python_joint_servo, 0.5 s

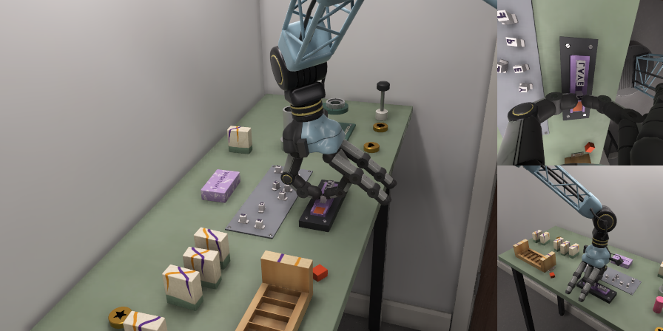R joints -10 53 -52 109 46 55 129, 571 -284 35, -17 4 -98, -95 25 17, 5, tips 0 -16 157, 30 126 155, 0 12 160, -30 126 156. Torso joints 519. Camera 563 624 606, 15 -87 -48, -99 -13 -7
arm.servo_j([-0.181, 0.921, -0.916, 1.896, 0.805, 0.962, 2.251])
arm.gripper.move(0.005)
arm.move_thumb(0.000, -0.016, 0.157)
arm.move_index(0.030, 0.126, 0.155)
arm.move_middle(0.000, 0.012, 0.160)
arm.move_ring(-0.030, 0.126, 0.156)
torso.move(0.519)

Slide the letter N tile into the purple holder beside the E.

arm.servo_j([-0.151, 0.926, -0.916, 1.885, 0.801, 0.962, 2.230])
arm.gripper.move(0.000)
arm.move_thumb(0.000, -0.012, 0.155)
arm.move_middle(0.000, 0.007, 0.157)
arm.move_ring(-0.030, 0.126, 0.155)
